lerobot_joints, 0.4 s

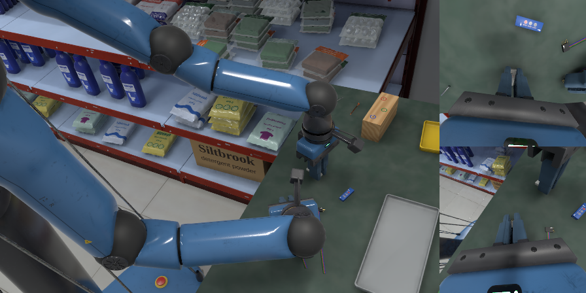R joints 13 6 79 52 -89 85, 492 -131 19, 14 77 -62, 98 -18 0, 9. L joints -29 48 27 0 -75 146, 596 -67 13, 0 0 -100, -89 -46 0, 11. Torso joints 771. Camera 306 -690 810, 8 71 -70, 95 -27 -16
{"right_j1.pos": 12.9, "right_j2.pos": 6.3, "right_j3.pos": 79.5, "right_j4.pos": 51.7, "right_j5.pos": -89.3, "right_j6.pos": 85.0, "right_grip.pos": 9, "left_j1.pos": -28.6, "left_j2.pos": 47.6, "left_j3.pos": 26.8, "left_j4.pos": 0.1, "left_j5.pos": -74.5, "left_j6.pos": 145.8, "left_grip.pos": 12, "t1.pos": 770.8}

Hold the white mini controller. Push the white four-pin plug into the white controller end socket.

{"right_j1.pos": 12.9, "right_j2.pos": 6.2, "right_j3.pos": 79.8, "right_j4.pos": 51.7, "right_j5.pos": -89.5, "right_j6.pos": 85.2, "right_grip.pos": 0, "left_j1.pos": -28.6, "left_j2.pos": 46.3, "left_j3.pos": 30.1, "left_j4.pos": 0.1, "left_j5.pos": -76.6, "left_j6.pos": 145.3, "left_grip.pos": 0, "t1.pos": 770.7}
